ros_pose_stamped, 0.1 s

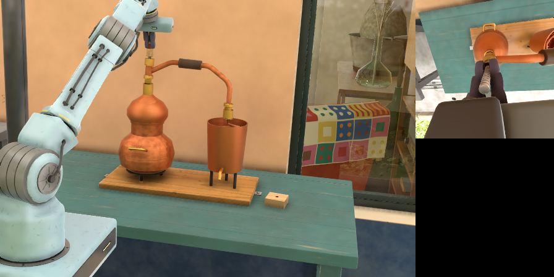R 110 697 449, -3 42 -91, 100 9 1, 7. Camera 640 -1081 669, -18 95 -27, 98 20 5
pose: {position: {x: 0.1099, y: 0.6970, z: 0.4485}, orientation: {x: -0.660, y: -0.720, z: -0.148, w: 0.157}}
gripper: {position: 0.0070}

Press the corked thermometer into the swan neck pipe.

pose: {position: {x: 0.1087, y: 0.6965, z: 0.4451}, orientation: {x: -0.663, y: -0.716, z: -0.148, w: 0.161}}
gripper: {position: 0.0003}
